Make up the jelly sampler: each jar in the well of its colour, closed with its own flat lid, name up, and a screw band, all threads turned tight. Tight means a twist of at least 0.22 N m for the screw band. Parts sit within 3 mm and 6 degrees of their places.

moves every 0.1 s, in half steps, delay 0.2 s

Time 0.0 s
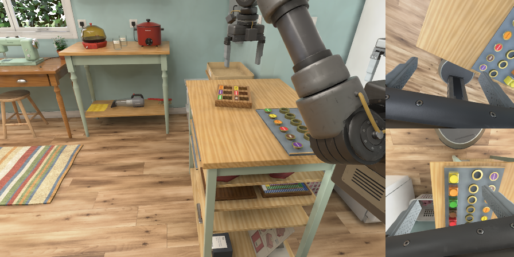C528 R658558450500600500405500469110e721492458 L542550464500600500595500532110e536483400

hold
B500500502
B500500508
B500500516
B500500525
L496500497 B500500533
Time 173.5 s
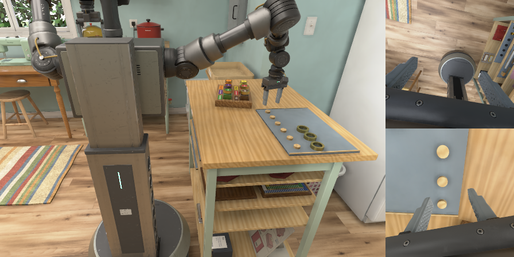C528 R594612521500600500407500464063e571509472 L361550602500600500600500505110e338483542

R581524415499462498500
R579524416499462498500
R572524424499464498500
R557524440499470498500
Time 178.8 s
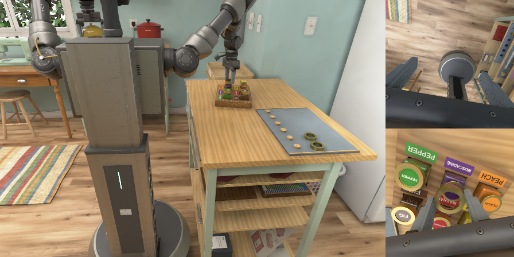C528 R551607589500600499456500590050e551498538 L361551602500600500600500505110e338483542

hold
R500500500
R500502500
R500510500
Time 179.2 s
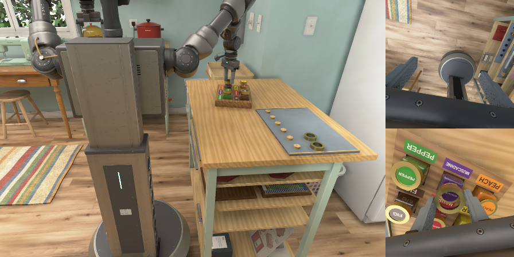C528 R551608590500600500453500588050e551498538 L361550602500600500600500505110e338483542

R500518500
R500520500
R498518501
R498516501
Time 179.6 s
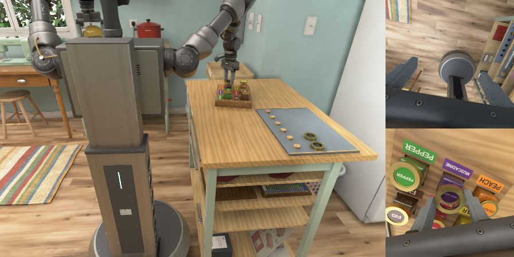C528 R551609590500600500453500588050e551499539 L361550602500600500600500506110e338483542

R500516500500508500500
R500510500500546500500
R500506500500588500500e527524491
R502506499500614500500e539534485
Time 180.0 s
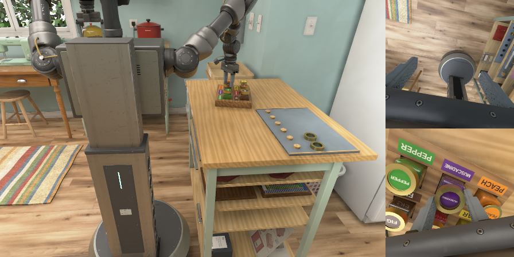C528 R551613590500600500454500589050e552501541 L361550602500600500600500505110e338483542

R502504499500620500500
R502504499500622500500
R499504498500624500500
R499504498500624500500
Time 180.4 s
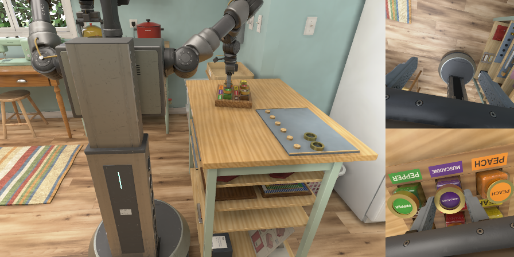C528 R551613590500600500519500598050e557505539 L361550602500600500600500506110e338483542

R499504498500622500500
R499504498500622500500
R499504498500624500500
R499504498500624500500
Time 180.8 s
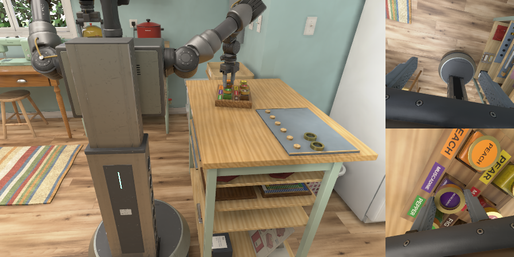C528 R551613590500600500585500553050e561509538 L361550602500600500600500505110e338483542

R499504498500624500500
R499504498500624500500
R499504498501622502500
R499504498501624502500
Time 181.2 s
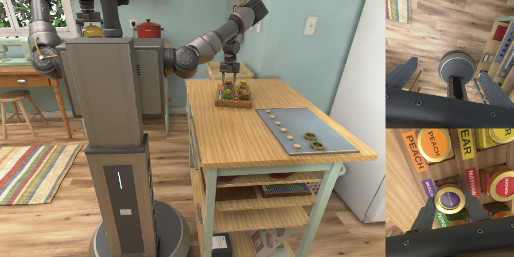C528 R551613590500600500596500473050e563512537 L361550602500600500600500505110e338483542

R499504498500622500500
R500504500498624501500
R500504500498622501500
R500504500500624500500
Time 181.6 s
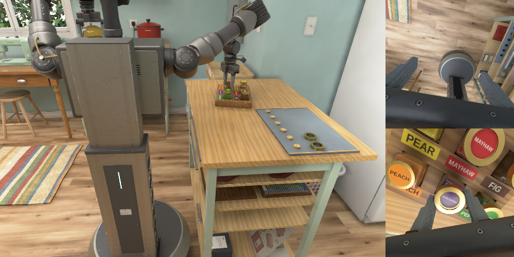C528 R551613590500600500554500416050e565515536 L361550602500600500600500505110e338483542

R499504498500624500500
R500504500500624500500
R500504500500622500500
R500504500500622500500e512522496
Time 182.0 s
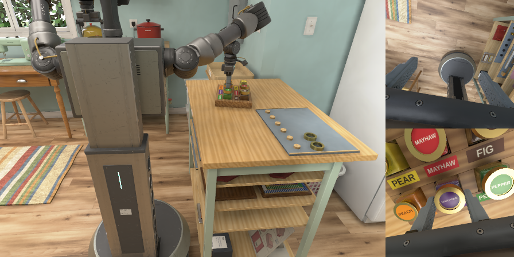C528 R551613590500600500465500406050e567518536 L361550602500600500600500505110e338483542

R500504500500624500500
R500504500500624500500
R500504500500624500500
R500504500500622500500
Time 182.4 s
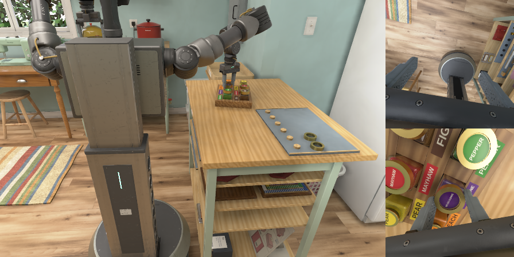C528 R551614590500600500408500461050e569521536 L361550602500600500600500505110e338483542

R500504500500614500500
R500504500500578500500
hold
R500502500500508500500
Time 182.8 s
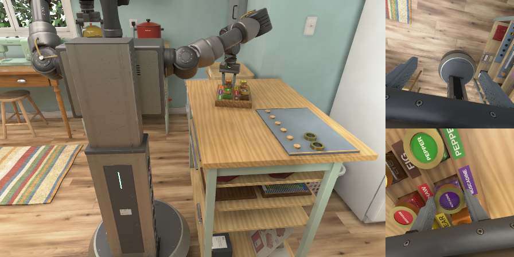C528 R551614590500600500408500540050e570523535 L361550602500600500600500505110e338483542

hold
hold
R500502500500500500510
R500502500500500500509
